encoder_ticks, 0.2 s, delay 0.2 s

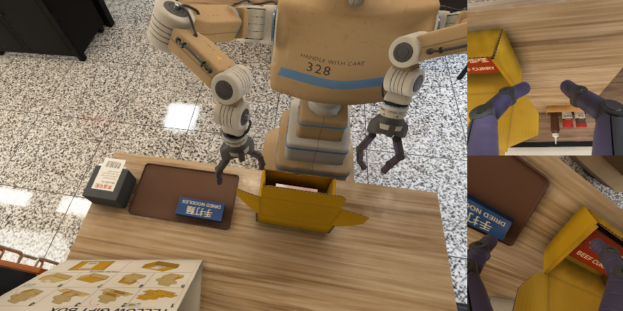R joints 130 34 -123 110 -63 17 44, 426 -252 127, 15 6 -99, -50 86 -3, 114, tips 0 -67 146, 0 64 147. L joints 137 3 -109 138 -68 -9 130, 366 110 154, 56 -4 -83, 6 100 -1, 36, tips 0 27 146, 0 -26 147. Torso joints 386. Base. Camera 792 -144 882, -48 -16 -86, -18 98 -8
3529,2432,644,3301,1332,2237,2545,114,0,-67,146,0,64,147,3609,2078,803,3620,1270,1943,3526,36,0,27,146,0,-26,147,386,0,0,2048

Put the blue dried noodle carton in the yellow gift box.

3527,2532,608,3219,1285,2278,2166,101,0,-60,146,0,57,147,3608,2078,802,3620,1270,1943,3525,37,0,27,146,0,-26,147,386,0,0,2048
